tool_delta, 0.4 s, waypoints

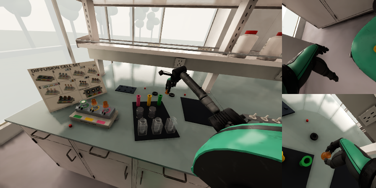R 234 369 639, 1 100 0, 14 0 99, 19, tips 15 28 124, 24 64 126, 6 62 125, -10 43 56, -22 42 51. L -310 925 -183, -7 98 -20, 46 -14 -87, 96, tips 15 12 123, 21 -106 124, 4 -106 125, -13 -107 122, -28 -104 102. Base. Head -32 28. Camera 1343, 3 54 84, 100 -5 0

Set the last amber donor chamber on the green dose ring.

R499500500500500500485t502507499i499495499m500498499r500500500l500500500 L500500499500500500500 B504509555
